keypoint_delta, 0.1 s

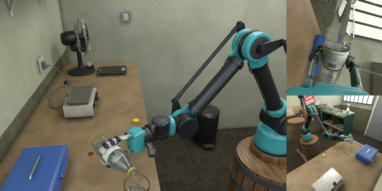R -142 534 631, -78 0 -63, 0 -100 0, 52. Camera 656, -1 44 90, 100 2 0

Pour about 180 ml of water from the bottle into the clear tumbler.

R500497500500492501501510499
